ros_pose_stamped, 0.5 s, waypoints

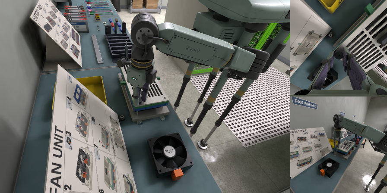R 632 258 116, 0 0 -100, -72 -69 0, 23. Base. Camera 768 625 513, -29 -65 -70, -94 31 9
pose: {position: {x: 0.6315, y: 0.2584, z: 0.1158}, orientation: {x: -0.920, y: 0.392, z: 0.003, w: 0.001}}
gripper: {position: 0.0234}
base: {forward: 0.0000, left: 0.0000, turn_left: 0.000}

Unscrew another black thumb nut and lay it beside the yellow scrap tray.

pose: {position: {x: 0.6333, y: 0.2565, z: 0.1179}, orientation: {x: -0.987, y: -0.163, z: 0.003, w: -0.001}}
gripper: {position: 0.0186}
